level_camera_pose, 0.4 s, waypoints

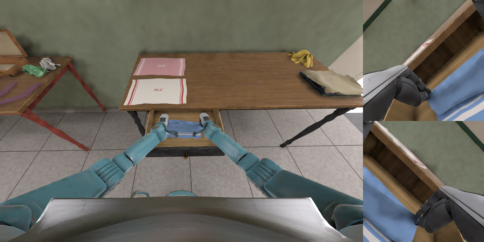R 134 674 462, -1 95 32, -3 -32 95, 0, tips 15 31 124, 21 45 124, 4 43 123. L -101 675 455, -1 95 32, 3 32 -95, 0, tips 14 -42 123, 22 -47 125, 5 -43 123. Base. Head 0 55. Camera 1400, 0 82 57, 100 0 0
R533669366499595532497468595000t500500500i500500500m500500500 L475669364499595532503532405000t500500500i500500500m500500500 B500500500 E500500

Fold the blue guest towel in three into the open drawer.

R534673360499598520497480598000t504536483i497478487m502491495 L475673358500598520503520402000t506469481i495524486m500508495
